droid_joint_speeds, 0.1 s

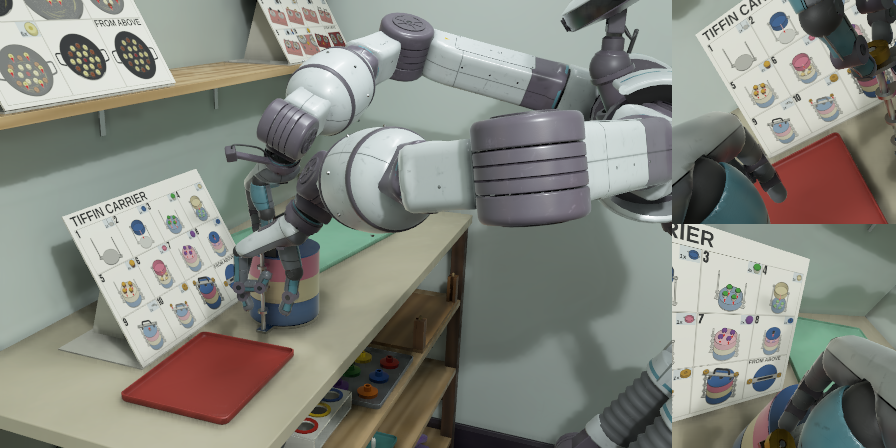R joints 132 -1 -110 82 84 -100 137, 735 154 200, 0 1 -100, 53 -85 -1, 15, tips 21 34 153, 23 83 154, 9 54 84. L joints 135 69 -121 122 54 -56 67, 673 314 135, 0 1 -100, -100 0 0, 28, tips 21 -25 153, 22 -91 155, 9 -54 93. Torso joints 456. Base. Camera 280 1416 635, 23 -93 -29, -97 -24 1

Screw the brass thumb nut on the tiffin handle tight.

[0.08, 0.26, 0.00, 0.49, -0.46, 0.47, -0.76, 0.87, 0.000, 0.000, 0.000, 0.000, 0.000, 0.000, 0.000, 0.000, 0.000, 0.00, -0.01, 0.00, 0.01, 0.00, -0.01, 0.01, 0.77, 0.000, 0.000, 0.000, 0.000, 0.000, 0.000, 0.000, 0.000, 0.000, 0.000, 0.000, 0.000, 0.00]
